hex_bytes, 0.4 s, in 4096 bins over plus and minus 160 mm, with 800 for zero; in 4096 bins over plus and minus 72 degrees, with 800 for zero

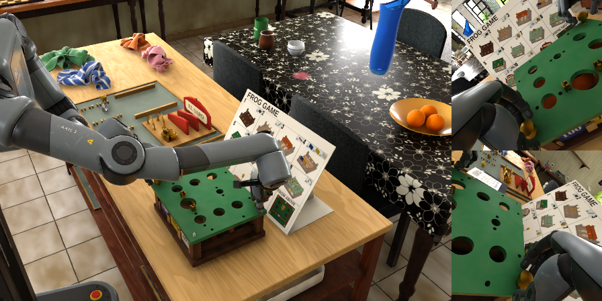R 87 849 944, 0 100 0, -7 0 100, 32, tips 17 22 124, 26 71 124, 6 71 125, -13 40 67. L -210 849 1054, 0 100 -1, -81 0 -59, 32, tips 16 -23 124, 26 -71 124, 6 -71 124, -13 -40 67. Base. Camera 983, 0 58 82, 100 1 0

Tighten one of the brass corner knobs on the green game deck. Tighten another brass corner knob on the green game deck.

800800800800800800AA08008008008008008008008008008008008007FF8068008088047FBA95800800800800800800800800800800800800800800800
